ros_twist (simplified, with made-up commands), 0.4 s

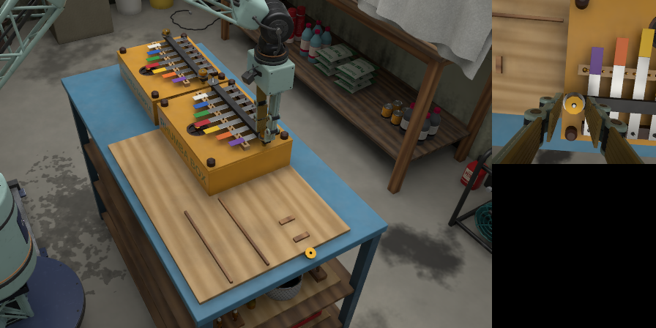R 851 -302 182, 0 0 -100, 6 100 0, 40. Base. Camera 206 -1215 1072, 39 62 -68, 86 -51 3

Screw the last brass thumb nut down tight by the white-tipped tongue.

twist: {linear: {x: -0.002, y: -0.008, z: 0.041}, angular: {x: 0.00, y: 0.00, z: 0.03}}
gripper: {position: 0.040}
cmd_vel: {linear: {x: 0.000, y: 0.000}, angular: {z: 0.000}}
